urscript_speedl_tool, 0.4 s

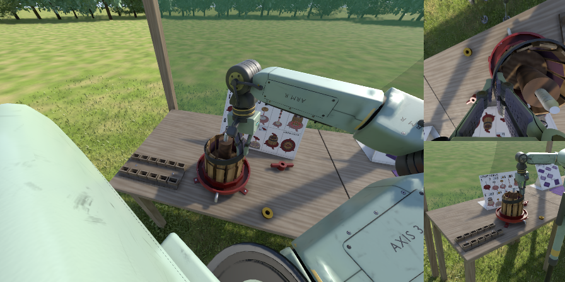R 112 371 339, 13 99 -9, -81 16 57, 6. Base. Camera 1351, 0 69 72, 100 0 0

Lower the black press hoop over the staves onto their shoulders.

speedl(in_tool([0.001, 0.002, 0.003, 0.02, 0.00, 0.00]), a=5)
rq_move(159)
set_base([0.000, 0.000, 0.000])
